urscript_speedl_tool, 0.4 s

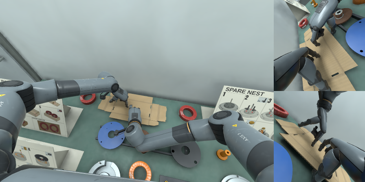R -23 693 346, 2 94 34, 1 -34 94, 41, tips 17 7 117, 27 84 117, 6 44 75, -13 40 67. L -113 683 433, -26 96 7, -96 -26 6, 69, tips 17 13 122, 29 -102 125, 6 -44 75, -13 -40 67. Base. Head 6 52. Camera 718, 0 79 62, 100 0 0

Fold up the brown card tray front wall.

speedl(in_tool([-0.001, 0.000, 0.001, 0.00, 0.00, 0.00]), a=5) # right
rq_move(151) # right
set_thumb([0.001, 0.002, -0.003]) # right
set_index([0.000, 0.000, 0.000]) # right
set_middle([0.000, 0.000, 0.000]) # right
set_ring([0.000, 0.000, 0.000]) # right
speedl(in_tool([0.001, -0.007, 0.025, 0.00, 0.00, 0.00]), a=5) # left
rq_move(64) # left
set_thumb([0.000, 0.000, 0.000]) # left
set_index([0.001, -0.003, -0.001]) # left
set_middle([0.000, 0.000, 0.000]) # left
set_ring([0.000, 0.000, 0.000]) # left
set_base([0.000, 0.000, 0.002])
set_head([0.00, 0.00])
